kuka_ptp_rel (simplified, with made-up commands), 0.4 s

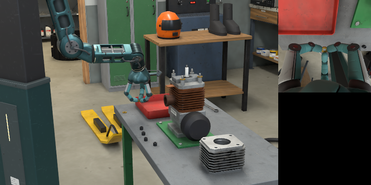R joints 37 4 82 36 -67 114, 397 -161 78, -1 1 -100, -93 -36 0, 15, tips 0 -16 136, 14 8 136, -13 8 136. Torso joints 828. Base. Camera -1030 -1163 664, 78 55 -30, 57 -82 -3

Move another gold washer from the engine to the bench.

PTP_REL {A1 -6.82, A2 -1.69, A3 -10.77, A4 3.69, A5 11.45, A6 -7.55}
GRIP(0.0)
SET_index({index_x -0.1, index_y -1.0, index_z 0.1})
SET_middle({middle_x 0.1, middle_y -0.1, middle_z -1.0})
